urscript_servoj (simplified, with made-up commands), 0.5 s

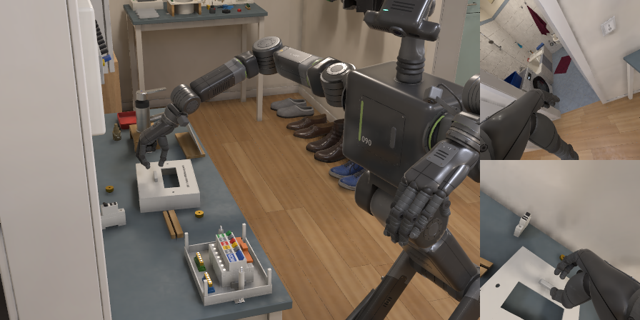R joints 70 91 -86 92 69 -39 34, 424 -584 103, 0 0 -100, 94 -35 0, 24, tips 15 27 125, 24 66 126, 6 66 125, -10 40 66, -22 39 59. L joints 96 74 -45 97 83 -104 19, 408 443 447, 0 0 -100, -100 0 0, 96, tips 15 12 123, 21 -106 124, 4 -106 125, -13 -107 122, -28 -104 102. Torso joints 315. Base. Camera 1104 1034 991, -47 -76 -45, -86 52 1
right: servoj([1.2206, 1.5837, -1.5037, 1.6126, 1.1998, -0.6854, 0.5987])
right: rq_move(192)
right: set_thumb([0.015, 0.027, 0.125])
right: set_index([0.024, 0.066, 0.126])
right: set_middle([0.006, 0.066, 0.125])
right: set_ring([-0.010, 0.040, 0.066])
right: set_little([-0.022, 0.039, 0.059])
left: servoj([1.6686, 1.2997, -0.7940, 1.6980, 1.4536, -1.8082, 0.3295])
left: rq_move(0)
left: set_thumb([0.015, 0.012, 0.123])
left: set_index([0.021, -0.106, 0.124])
left: set_middle([0.004, -0.106, 0.125])
left: set_ring([-0.013, -0.107, 0.122])
left: set_little([-0.028, -0.104, 0.102])
set_torso([0.315])
set_base([0.000, 0.000, 0.0000])

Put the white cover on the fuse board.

right: servoj([1.1691, 1.5498, -1.5375, 1.5796, 1.1515, -0.6065, 0.6539])
right: rq_move(191)
right: set_index([0.024, 0.066, 0.125])
right: set_ring([-0.010, 0.040, 0.065])
right: set_little([-0.021, 0.040, 0.059])
set_base([0.000, 0.000, 0.0002])
